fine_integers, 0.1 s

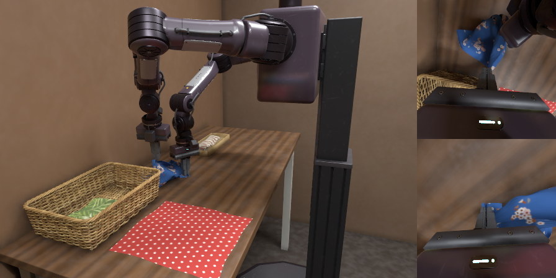R 430 43 13, 0 0 -100, 53 85 0, 2. L 479 168 122, 5 -14 -99, -98 -18 -3, 0. Base. Camera -113 1038 489, 39 -88 -29, -92 -40 -3
43022,4259,1325,-8645,-30192,-5,175,47915,16806,12206,23517,-19556,2026,17,0,0,0

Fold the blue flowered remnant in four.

42846,3823,2121,-7817,-30406,11,288,47674,16686,12712,23519,-19561,2026,0,-4,8,-2
